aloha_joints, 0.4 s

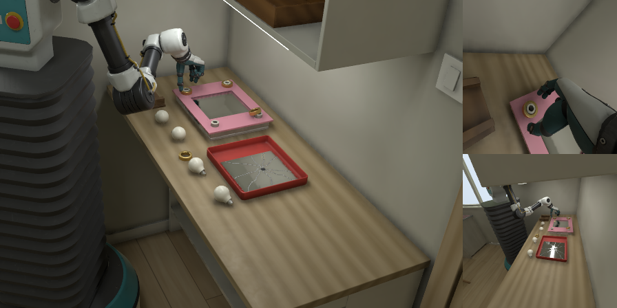R joints -5 21 107 4 -67 27, 420 -362 80, 0 -1 -100, 94 -33 0, 65, tips 15 7 125, 24 87 125, 6 87 125, -10 40 66, -21 39 60. Torso joints 431. Base. Camera -1412 -765 1033, 83 10 -55, 16 -98 6
[-0.090, 0.358, 1.860, 0.064, -1.169, 0.472, 0.68, 0.015, 0.007, 0.125, 0.024, 0.087, 0.125, 0.006, 0.087, 0.125, -0.010, 0.040, 0.066, -0.021, 0.039, 0.060, 0.431, 0.000, 0.000, 0.000]

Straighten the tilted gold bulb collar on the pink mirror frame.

[-0.198, 0.612, 1.881, 0.139, -1.135, 0.539, 0.63, 0.015, 0.009, 0.125, 0.024, 0.086, 0.125, 0.006, 0.086, 0.125, -0.010, 0.040, 0.066, -0.021, 0.039, 0.059, 0.431, 0.000, 0.000, 0.000]
